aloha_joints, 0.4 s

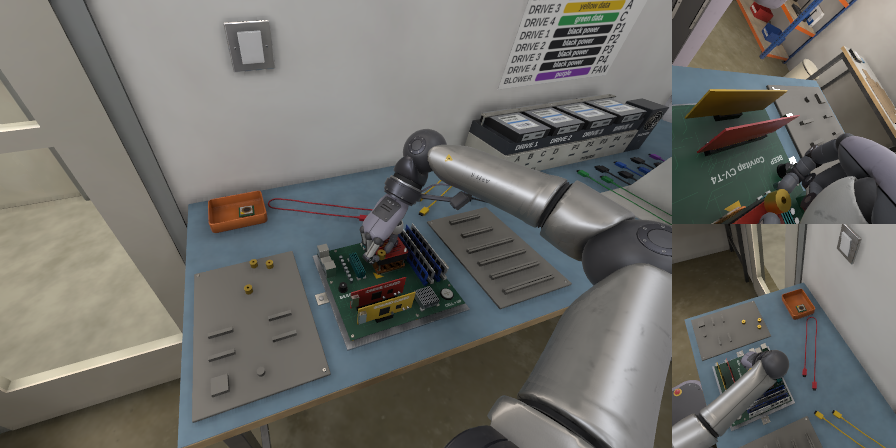R joints 145 74 35 92 140 89 90, 405 -301 58, 0 0 -100, -20 98 0, 11, tips 14 22 91, 15 53 92, 5 38 53, -9 36 47. Torso joints 652. Base. Head -30 42. Camera 122 -45 476, 64 -37 -67, -50 -87 0
[2.533, 1.283, 0.620, 1.606, 2.448, 1.555, 1.563, 0.14, 0.014, 0.022, 0.091, 0.015, 0.053, 0.092, 0.005, 0.038, 0.053, -0.009, 0.036, 0.047, 0.652, 0.000, 0.000, 0.000, -0.525, 0.732]

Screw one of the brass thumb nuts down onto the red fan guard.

[2.318, 0.987, 0.711, 1.477, 2.395, 1.914, 0.733, 0.14, 0.014, 0.022, 0.090, 0.014, 0.056, 0.091, 0.005, 0.037, 0.059, -0.009, 0.034, 0.052, 0.652, 0.000, 0.000, 0.000, -0.527, 0.732]
